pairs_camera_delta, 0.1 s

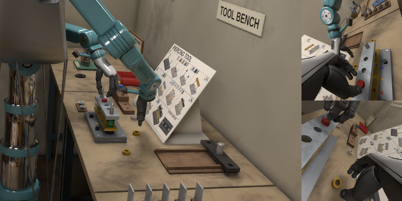R -40 76 1817, -12 94 31, 3 -30 95, 41, tips 15 19 125, 24 75 125, 6 75 125. L -182 -32 1850, -12 94 31, -87 -25 42, 26, tips 14 -26 125, 24 -66 125, 7 -67 125. Base. Camera 1520, 12 -94 -31

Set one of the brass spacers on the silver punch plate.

R: position x=-1 y=+8 z=+3 rotation rx=+0.4 ry=-3.3 rz=-1.1 grip=-1 thumb thumb_x=-1 thumb_y=+0 thumb_z=+0 index index_x=+0 index_y=-1 index_z=+0 middle middle_x=+0 middle_y=-1 middle_z=+0 | L: position x=+4 y=-24 z=+0 rotation rx=-0.1 ry=+0.5 rz=+0.2 grip=+9 thumb thumb_x=+1 thumb_y=+4 thumb_z=+0 index index_x=+0 index_y=-5 index_z=+0 middle middle_x=+0 middle_y=-5 middle_z=+0
